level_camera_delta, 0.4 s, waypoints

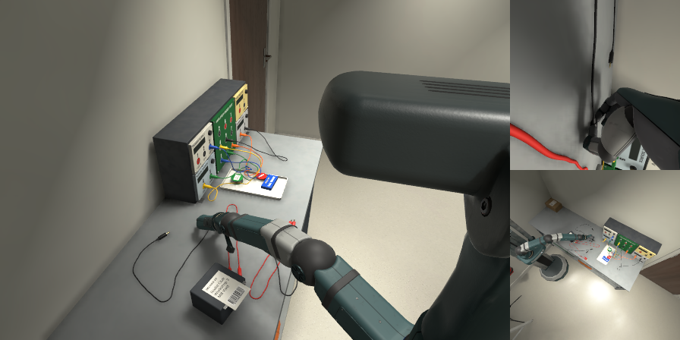R -160 855 851, 11 68 72, -99 0 15, 3, tips 17 33 106, 18 59 108, 7 43 74. Base. Camera 857, 0 58 81, 100 0 0

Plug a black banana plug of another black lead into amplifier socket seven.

R501504500500499500498t502508495i502491495m500500496 B500500500
